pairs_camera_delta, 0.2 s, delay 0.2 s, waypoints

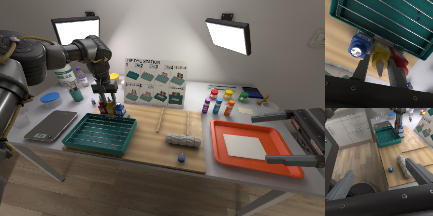R 251 71 316, -88 17 45, 24 -66 72, 110. L -285 -32 692, -1 76 65, -100 3 -5, 38. Camera 560, 0 -76 -65

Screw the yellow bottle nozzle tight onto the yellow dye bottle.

R: position x=+0 y=+0 z=+0 | L: position x=+0 y=+0 z=+0 rotation rx=+0.0 ry=+4.4 rz=+3.8 grip=-12
